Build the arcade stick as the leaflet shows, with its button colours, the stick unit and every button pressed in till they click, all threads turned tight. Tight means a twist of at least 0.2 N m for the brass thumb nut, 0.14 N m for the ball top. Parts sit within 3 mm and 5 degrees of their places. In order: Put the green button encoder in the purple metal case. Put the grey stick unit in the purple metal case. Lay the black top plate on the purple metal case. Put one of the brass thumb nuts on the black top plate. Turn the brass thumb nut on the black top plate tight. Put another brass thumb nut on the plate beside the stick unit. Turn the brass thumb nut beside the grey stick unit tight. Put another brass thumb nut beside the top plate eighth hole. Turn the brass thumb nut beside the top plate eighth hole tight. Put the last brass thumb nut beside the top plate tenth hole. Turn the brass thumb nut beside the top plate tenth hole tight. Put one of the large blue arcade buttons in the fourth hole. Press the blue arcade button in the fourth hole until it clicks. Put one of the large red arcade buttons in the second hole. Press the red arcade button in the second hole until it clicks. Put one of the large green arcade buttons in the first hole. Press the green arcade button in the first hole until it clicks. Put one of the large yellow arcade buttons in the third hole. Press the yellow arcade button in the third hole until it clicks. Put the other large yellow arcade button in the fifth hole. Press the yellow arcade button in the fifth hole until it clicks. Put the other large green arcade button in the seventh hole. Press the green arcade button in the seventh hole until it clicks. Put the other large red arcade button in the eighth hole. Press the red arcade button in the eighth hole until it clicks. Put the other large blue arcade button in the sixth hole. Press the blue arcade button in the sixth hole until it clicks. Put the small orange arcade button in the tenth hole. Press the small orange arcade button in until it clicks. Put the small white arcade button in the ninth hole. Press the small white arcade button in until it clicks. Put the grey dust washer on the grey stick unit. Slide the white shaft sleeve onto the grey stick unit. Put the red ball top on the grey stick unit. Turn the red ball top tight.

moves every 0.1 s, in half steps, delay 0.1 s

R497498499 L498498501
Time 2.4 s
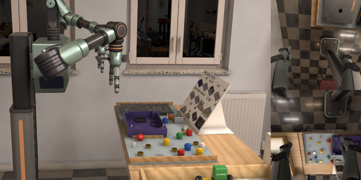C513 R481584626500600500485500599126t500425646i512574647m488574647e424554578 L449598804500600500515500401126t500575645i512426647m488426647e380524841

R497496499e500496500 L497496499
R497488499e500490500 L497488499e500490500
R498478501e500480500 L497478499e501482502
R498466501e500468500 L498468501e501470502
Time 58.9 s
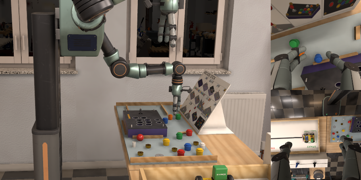C513 R528527550500600500488500599126t500425646i512574647m488574647e470497503 L559640727500600500484500401051t500536645i512467647m488467647e481579714

L506498506t500502500i500497500m500498500
hold
L496498502502500499500
Li500498500m500498500
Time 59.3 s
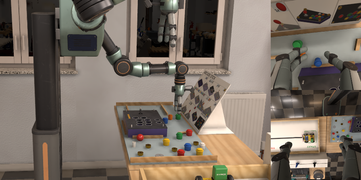C513 R528527550500600500488500599126t500425646i512574647m488574647e470497503 L562640729500600499497499400046t500533645i512469646m488469646e484577715

hold
B500499500
B500493498
B499481493
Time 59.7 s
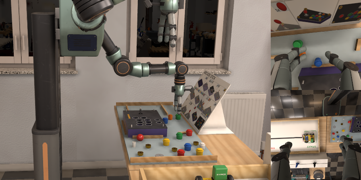C513 R528527550500600500488500599126t500425646i512574647m488574647e470497503 L562640729500600500497500400050t500534645i512467647m488467647e484577714

L498496496 B498467488
B497454484
B496445481
B496438478
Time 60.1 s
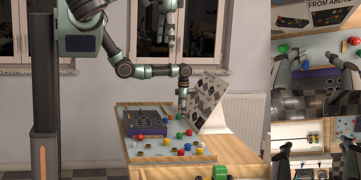C513 R526527534500600499491501600126t500425646i512574647m488574647e467497491 L566640711500600500493500400050t500534645i512467647m488467647e487577701

B496433477
B496434477
B495436477
B496444480
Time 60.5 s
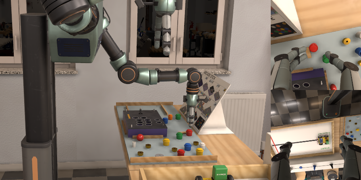C513 R520527499500600500498500600126t500425646i512574647m488574647e459497462 L572640673500600500487500401050t500534645i512467647m488467647e492577671

B497453484
B498463487
B498478492
B499491496
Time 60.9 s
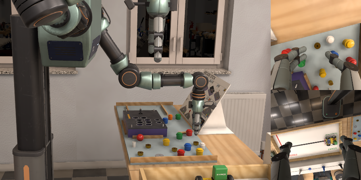C513 R514528476500600500502500600126t500425646i512574647m488574647e451496441 L574639648500600501482501402050t500534645i512467647m488467647e494577648

hold
hold
hold
hold
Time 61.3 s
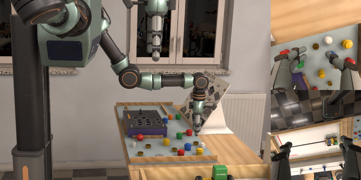C513 R514527478500600499502501600126t500425646i512574647m488574647e449496439 L575640649500600500482500402050t500534645i512467647m488467647e495577645

hold
hold
hold
hold
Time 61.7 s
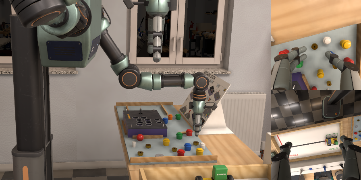C513 R514528476500600500503500600126t500425646i512574647m488574647e450497439 L575640647500600500482500402050t500534645i512467647m488467647e495577645

hold
L498504505
L498506505
hold
